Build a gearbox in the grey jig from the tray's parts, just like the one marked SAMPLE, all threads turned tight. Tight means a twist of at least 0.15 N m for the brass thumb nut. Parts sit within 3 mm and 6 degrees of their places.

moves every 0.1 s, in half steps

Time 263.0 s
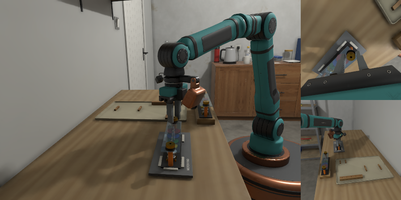C516 R518575424500600500559500581032

R501498502500360500500
R503498501502358499500
R502498502502366500500
R502496502500404500500
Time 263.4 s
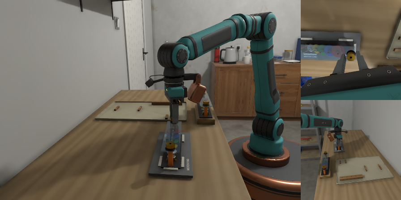C516 R518575424500600500480500598032

hold
hold
hold
hold
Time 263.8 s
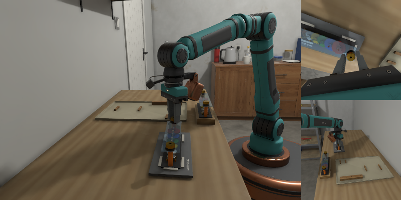C516 R518575424500600500459500591032

R501498503500500500468
hold
hold
hold
R502498501500508500500
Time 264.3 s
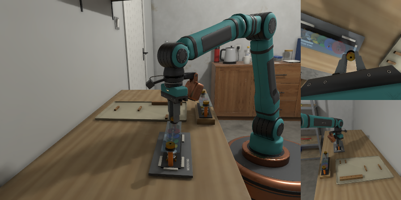C516 R518575424500600500459500591024

R502498501500546500500
R502498501500592500500
R501498503500626500500
R502498502500638500500
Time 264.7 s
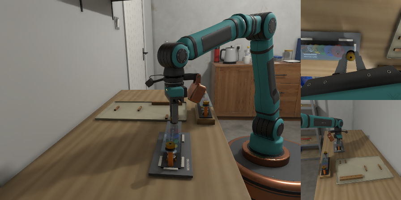C516 R518575424500600500500500600024

R502498502500640500500
R502498502500640500500
R501498502500640500500
R501498502500642500500
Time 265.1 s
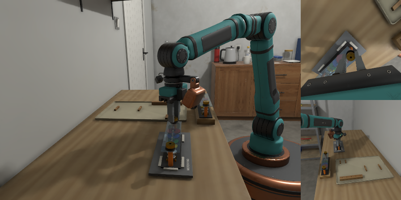C516 R518575424500600500574500567024

R501498501500642500500
R502498501500642500500
R502498501500640500500
R502498502500640500500
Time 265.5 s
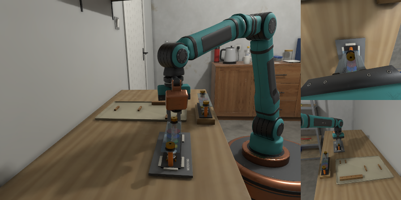C516 R518575424500600500599500490024

R502498502500640500500
R503498501500642500500
R501498502500642500500
R501498501500642500500
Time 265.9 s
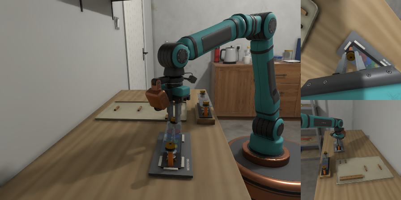C516 R518575424500600500559500419024

R502498501500640500500
R501498503500640500500
R502498502500640500500
R502498502500642500500
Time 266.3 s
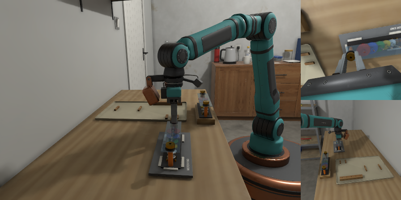C516 R518575424500600500480500402024

R500498502500642500500
R501498502500642500500
R501498502500640500500
R503498503500640500500
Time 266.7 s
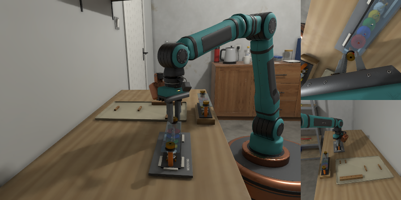C516 R518575424500600500414500450024

R501498503500640500500
R501498503500642500500
R502498502500642500500
R502498502500634500500
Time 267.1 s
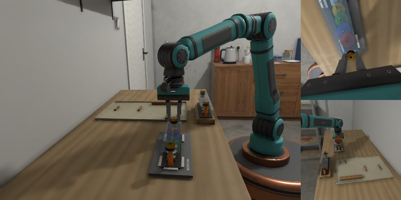C516 R518575424500600500405500531024

R501498502500594500500
R502498503500550500500
hold
hold
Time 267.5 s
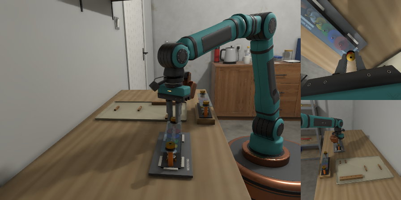C516 R518575424500600500426500567024

hold
R501498501500452500510
R501498501500406500508
R501496502500370500500
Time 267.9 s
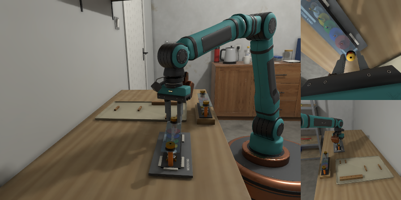C516 R518575424500600500413500549033

R501496502500362500500
R503496501500360500500
R502498502500358500500
R502496502500358502500
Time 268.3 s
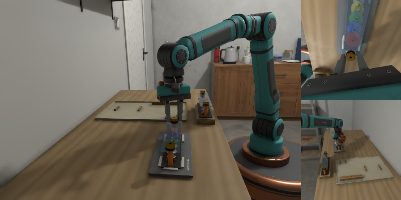C516 R518575424500600500405501469032

R501496503499358502500
R502496501499360502500
R501498501500360500500
R501498502500360500500
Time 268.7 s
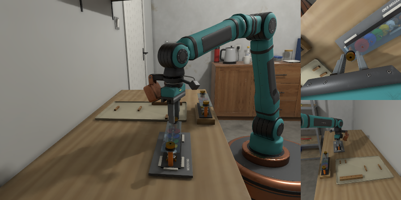C516 R518575424500600500450500413032

R502496504500358500500
R503496503498358500500
R502496502498358500500
R502498502500360500500
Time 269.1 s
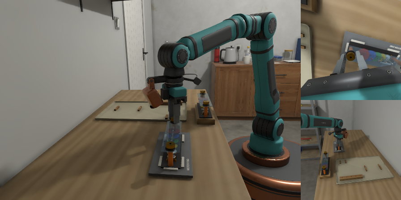C516 R518575424500600500541500409032

R502496501500360500500
R502496501500360500500
R501496501499360499500
R502498503500358500500
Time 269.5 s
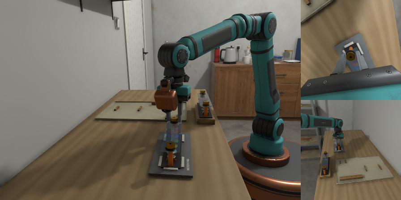C516 R518575424500600500595500469032

R501498504500358500500
R502496502500358500500
R502496502500360500500
R501496503500360500500
